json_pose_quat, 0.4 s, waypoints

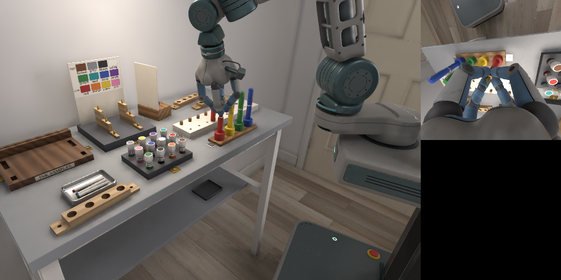R 497 189 115, -6 -25 -97, 91 37 -16, 6, tips 0 -14 157, 12 0 157, 0 12 157, -13 0 157. Base. Camera 173 850 408, 41 -77 -48, -87 -49 4
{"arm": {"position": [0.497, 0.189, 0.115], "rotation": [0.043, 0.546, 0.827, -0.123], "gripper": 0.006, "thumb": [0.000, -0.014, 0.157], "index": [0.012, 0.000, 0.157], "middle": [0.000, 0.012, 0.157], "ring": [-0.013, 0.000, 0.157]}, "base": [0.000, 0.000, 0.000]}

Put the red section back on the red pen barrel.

{"arm": {"position": [0.497, 0.188, 0.114], "rotation": [0.090, 0.833, 0.538, -0.097], "gripper": 0.000, "thumb": [0.000, -0.003, 0.151], "index": [-0.005, -0.001, 0.148], "middle": [0.000, -0.006, 0.147], "ring": [0.006, -0.001, 0.146]}}
